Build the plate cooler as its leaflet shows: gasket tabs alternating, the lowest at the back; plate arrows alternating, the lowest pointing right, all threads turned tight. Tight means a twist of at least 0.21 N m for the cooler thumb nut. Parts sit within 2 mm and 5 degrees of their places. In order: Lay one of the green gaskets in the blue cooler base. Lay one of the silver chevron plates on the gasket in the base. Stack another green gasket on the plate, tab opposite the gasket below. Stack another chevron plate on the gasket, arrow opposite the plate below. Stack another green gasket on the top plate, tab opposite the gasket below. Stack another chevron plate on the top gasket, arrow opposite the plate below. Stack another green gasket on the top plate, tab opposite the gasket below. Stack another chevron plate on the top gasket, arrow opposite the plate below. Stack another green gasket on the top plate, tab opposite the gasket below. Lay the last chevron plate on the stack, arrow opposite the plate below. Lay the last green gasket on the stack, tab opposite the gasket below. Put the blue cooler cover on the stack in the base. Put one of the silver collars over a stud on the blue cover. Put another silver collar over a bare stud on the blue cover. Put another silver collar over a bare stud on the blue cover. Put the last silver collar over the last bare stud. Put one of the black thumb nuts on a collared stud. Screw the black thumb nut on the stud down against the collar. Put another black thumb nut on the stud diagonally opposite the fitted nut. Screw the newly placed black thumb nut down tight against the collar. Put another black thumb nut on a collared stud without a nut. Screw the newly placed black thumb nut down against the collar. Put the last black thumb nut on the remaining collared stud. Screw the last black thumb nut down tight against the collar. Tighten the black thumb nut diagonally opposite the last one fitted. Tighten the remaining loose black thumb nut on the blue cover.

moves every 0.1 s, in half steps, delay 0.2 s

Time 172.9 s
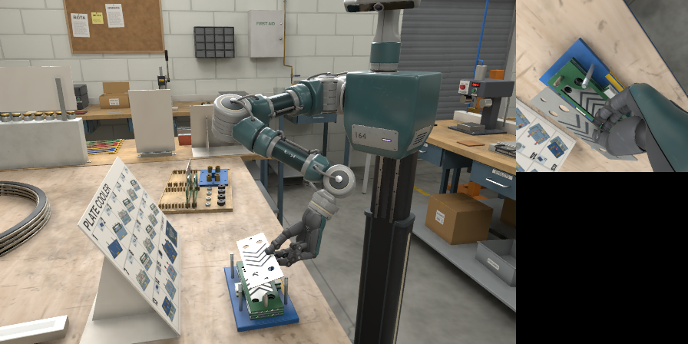C518 R509608432410524463523597508000t514542624i523554625m505553625r490543556l478542551e486540485

hold
hold
R503500500
hold
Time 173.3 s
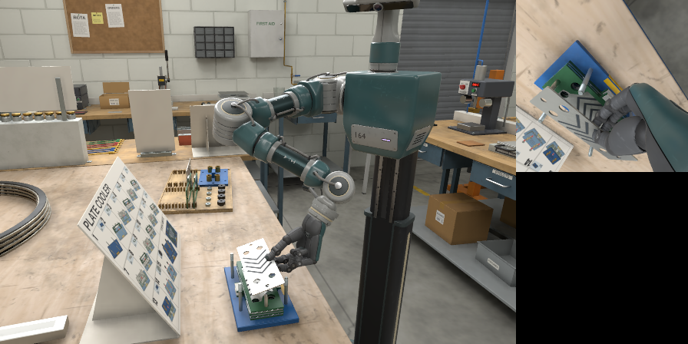C518 R509611432410524463523597508000t514542624i523554625m505553625r490543556l478542551e487542484

R503500500500500503500
R503502500
R503508500500502503500
R500512500500502503500
R500514500501502504500
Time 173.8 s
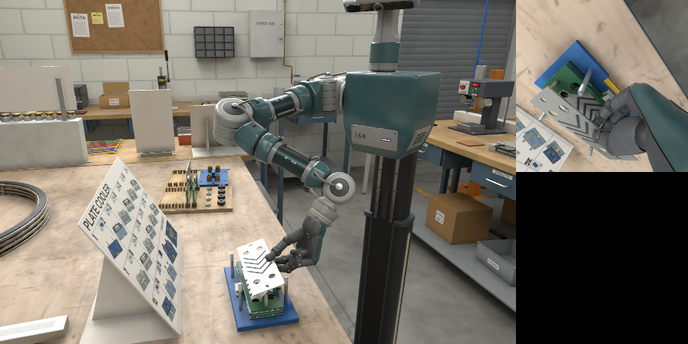C518 R509612432410523463522597508000t514542624i523554625m505553625r490543556l478542551e487543484

R501514499e506502492
R503512500
R501508499
R503506500499500496500
